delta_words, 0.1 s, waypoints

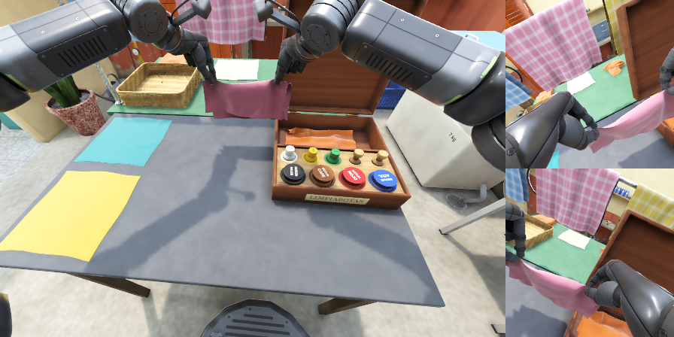R 61 244 500, -27 95 17, 10 -15 98, 0, tips 16 52 123, 15 66 125, 7 46 64, -10 43 56, -22 42 51. L -112 244 534, 28 95 12, -10 15 -98, 0, tips 15 -31 125, 19 -44 123, 6 -45 63, -10 -43 56, -22 -42 51. Base. Head 5 42. Camera 1283, -1 77 64, 100 1 0

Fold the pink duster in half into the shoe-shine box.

R right 56 near 7 tipnear 2 ccw 1 open 1t502520490i504477491m500499500r500500500l500500500 L right 56 near 7 tipnear 2 ccw 1t500488497i501506498m500500500r500500500l501501500 B500500500 E503500
